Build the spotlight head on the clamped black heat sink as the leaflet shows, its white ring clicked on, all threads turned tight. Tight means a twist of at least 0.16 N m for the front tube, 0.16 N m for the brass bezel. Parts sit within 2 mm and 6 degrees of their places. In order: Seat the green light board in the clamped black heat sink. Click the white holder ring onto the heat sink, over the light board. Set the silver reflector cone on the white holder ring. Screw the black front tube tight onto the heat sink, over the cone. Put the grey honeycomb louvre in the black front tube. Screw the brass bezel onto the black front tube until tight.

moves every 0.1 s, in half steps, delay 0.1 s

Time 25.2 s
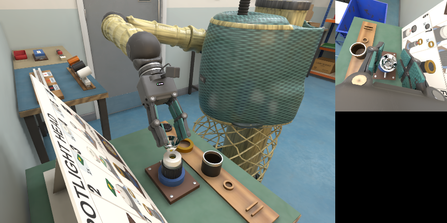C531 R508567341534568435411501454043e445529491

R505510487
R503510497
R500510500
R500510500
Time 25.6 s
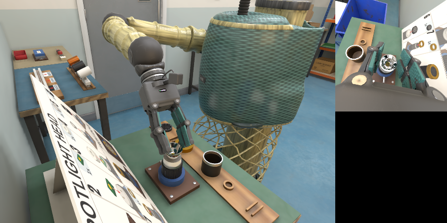C531 R509570339534568435411500455043e446530487

R500508500
hold
hold
hold
R502502500500500500511
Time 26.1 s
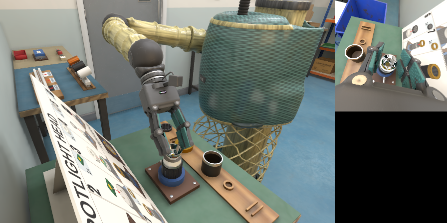C531 R509571339534568435411500455043e446531488

hold
hold
R500500500
R500494500501498502500
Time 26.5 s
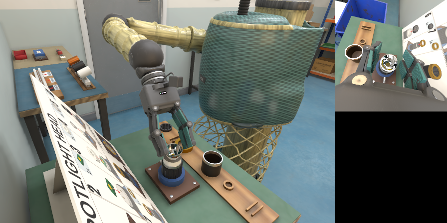C531 R509571339534568435411500455054e446531488

R502482500503496503500
R508476502507490504500
R511480505511482507500
R513486505514476509510
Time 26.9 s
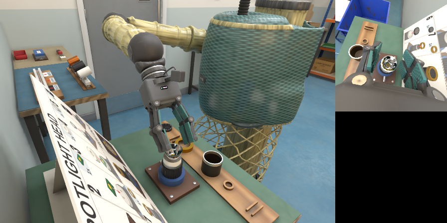C531 R510568339535571439414500450054e447530486

R517488506516472510500
R521488507516470512500
R521490507516470512500
R521494507513472513500
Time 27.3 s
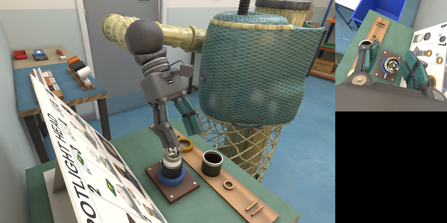C531 R514565341541580456426500432064e450530479

R523496507513472515500
R522496509513470515500
R523498507513470515500
R521500507510472517500
